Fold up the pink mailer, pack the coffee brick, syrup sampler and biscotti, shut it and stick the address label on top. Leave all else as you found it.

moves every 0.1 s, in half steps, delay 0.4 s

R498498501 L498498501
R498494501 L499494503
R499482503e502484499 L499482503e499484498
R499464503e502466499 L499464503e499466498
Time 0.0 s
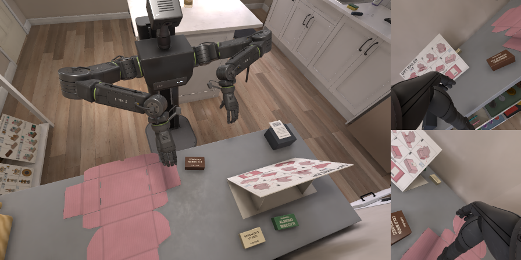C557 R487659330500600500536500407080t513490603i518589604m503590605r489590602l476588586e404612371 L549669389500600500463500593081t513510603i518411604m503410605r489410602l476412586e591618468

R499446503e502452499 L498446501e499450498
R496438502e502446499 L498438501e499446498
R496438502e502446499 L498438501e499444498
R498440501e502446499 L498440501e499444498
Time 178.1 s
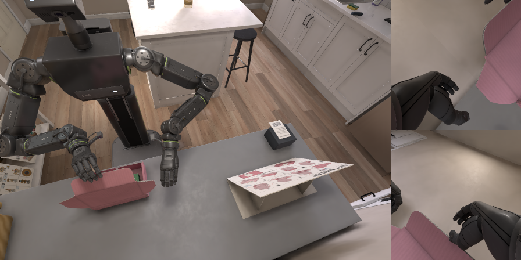C557 R430650302555550433532413462032t512524603i518569606m503569605r489569602l477571592e326670337 L484670307500586450501550586047t513490605i518431605m503431605r490430602l477429592e524647413

Rt500491498
Rt499497499
Rt497501500
Rt496505501
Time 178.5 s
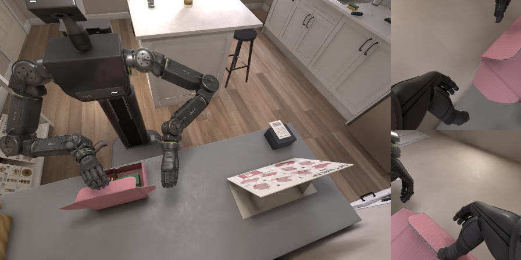C557 R432661299556550434533414462062t516495603i518569606m503569605r489569602l477571592e326675342 L484670306500587450500550587047t513490605i518431605m503431605r490430602l477429592e524647413

R497500499t496508501
Rt496509500
Rt496508499
Rt496506499
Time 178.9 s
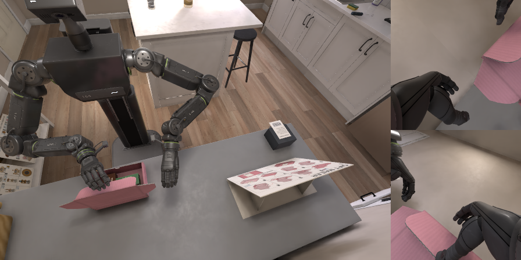C557 R432662299556550434533414462063t516494603i518569606m503569605r489569602l477571592e326676343 L484670306500587450500550587047t513490605i518431605m503431605r490430602l477429592e524647413

Rt496504500
Rt496503500
Rt497502500
Rt497502500
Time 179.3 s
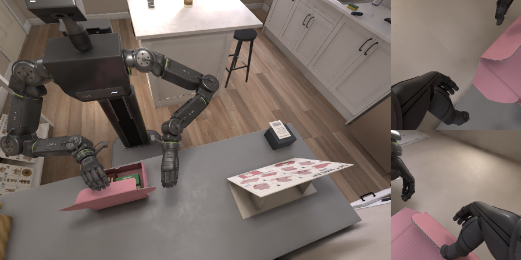C557 R432662299556550434533414462052t514505603i518569606m503569605r489569602l477571592e326676343 L484670306500587450500550587047t513490605i518431605m503431605r490430602l477429592e524647413

Rt498501500
R492498506 L498500501499498503500
R473492525500496500500t499500501 L499500503497494511500
R450486542499494498500e442482514 L501500502492490520500
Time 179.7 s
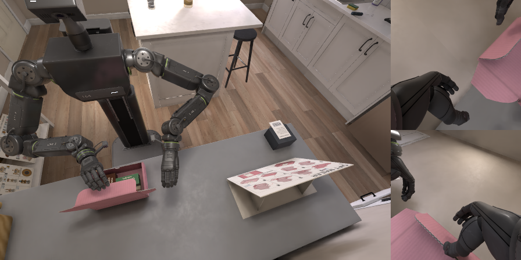C557 R432662299556550434533414462046t512510603i518569606m503569605r489569602l477571592e326676343 L484670306500587450500550587047t513490605i518431605m503431605r490430602l477429592e524647413

R431484549499492498500t500499501e421472521 L502500504491488527500
R416486539498490496500t501499501e404464532 L501500506490486528500
R397492515495488494500t502499501e385452548 L503502505490486528500
R380498490493488490500e374440565 L502504504490484528500
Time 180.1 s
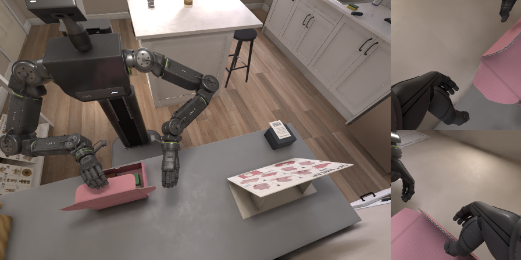C557 R430661301556550435533414462045t511511603i518569606m503569605r489569602l477571592e324675343 L484671306498586449497551586047t513490605i518431605m503431605r490430602l477429592e524648413

R368504476491488491500e376432578 L502504504491484530500
R364508467491488491500e392430583 L502502504491484530500
R368514463489488492500e412432575 L503502505491486530500
R381518462493490490500e435432552 L505502504490486528500
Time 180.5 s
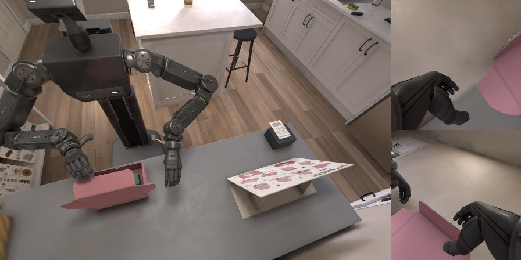C557 R415659306561548437533412465047t512510604i518569606m503569605r489569602l477571592e309670349 L485671307488582444481554582047t513490605i518431605m503431605r490430602l477429592e523650416

R413520466503494485500e463454528 L504504503490486528500e489524510
R444518470515502477500 L504504503490484528500
R469514475524508472500 L504504503490484528500
R481512481528514467500 L503504505491484530500
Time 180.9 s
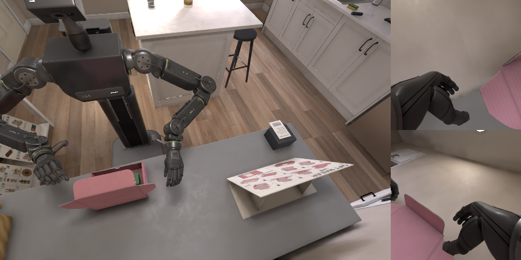C557 R393660301568540439529408473047t513510605i518569606m503569605r489569602l477571592e289658362 L485671307479576438465553577047t513490605i518431605m503431605r490430602l477429592e522654418

R485510485533514467500 L503504505491486530500
R488510486533516467500 L503504505490486528500
R489510483533516467500 L503504505490486528500
R491512482533516467500 L502504504490484528500
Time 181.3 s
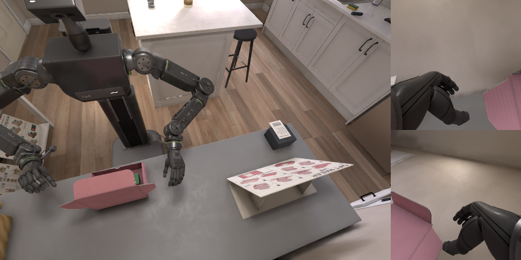C557 R383663296573536441517408465047t513510605i518569606m503569605r489569602l477571592e285653366 L485672307473568432449550570047t513490605i518431605m503431605r490430602l477429592e520658420

R491514482532514466500 L502504504491484530500
R493514483532514466500 L502504504491484530500
R493512481532516466500 L502504504490486528500e470538507
R494512480533516467500 L502502504488486529500
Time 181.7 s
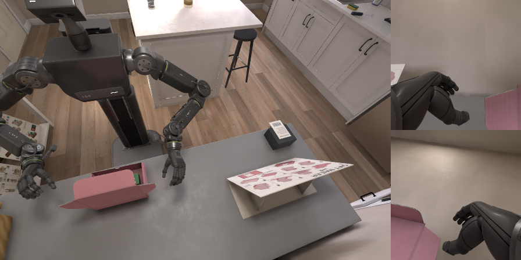C557 R381665293574532441495415447047t513510605i518569606m503569605r489569602l477571592e286658368 L486672307467559426436543563047t513490605i518431605m503431605r490430602l477429592e516664422

R494512480533516467500e518522495 L502502504488484529500
R495514482533514467500 L500504504491484530500
R493514483533514467500 L499504503491484530500
R493514483533514467500 L499504503490486528500
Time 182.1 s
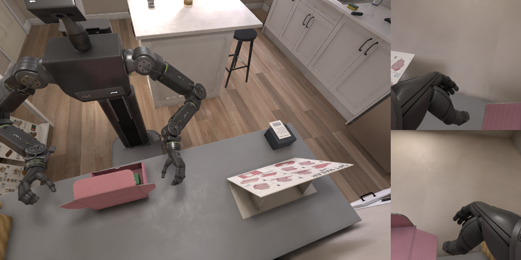C557 R380667289576528441474430434047t513510605i518569606m503569605r489569602l477571592e289664369 L486673307465549420424534555047t513490605i518431605m503431605r490430602l477429592e511671424

R494512480533516467500 L501502502490486528500e460534501
R494512480533516467500e528532501 L501504502490486528500
R497512481533516467500e531536504 L501504502491484530500
R498514483533514467500e532538506 L500504500490484528500
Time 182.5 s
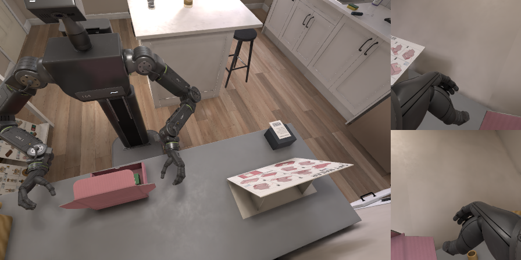C557 R379669286576524439456451425047t513510605i518569606m503569605r489569602l477571592e293667369 L486673307465538415414523546047t513490605i518431605m503431605r490430602l477429592e505678425

R500512482533514467500e539542507 L498504492491486525500
R506512477529514469500 L493504479492490520500
R526512459520510478500 L491506462494494514500
R539512448511506487500 L490508454497496508500
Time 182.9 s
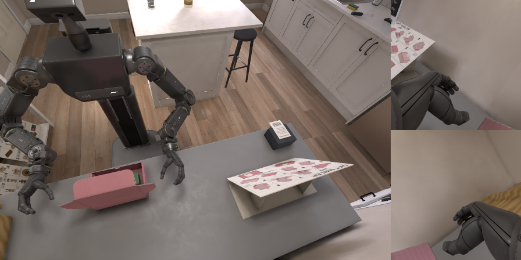C557 R378672282575521437441476423047t513510605i518569606m503569605r489569602l477571592e297672369 L486673307466527410408510537047t513490605i518431605m503431605r490430602l477429592e498684425

R533508460506502495500 L491506464498498505500
hold
L497498499
hold
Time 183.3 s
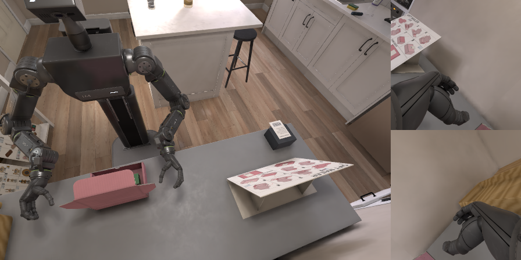C557 R380674276574518435434499425047t513510605i518569606m503569605r489569602l477571592e304679368 L485674303469519407405500532047t513490605i518431605m503431605r490430602l477429592e490689422

hold
hold
R502500499
R505500502 L496498500
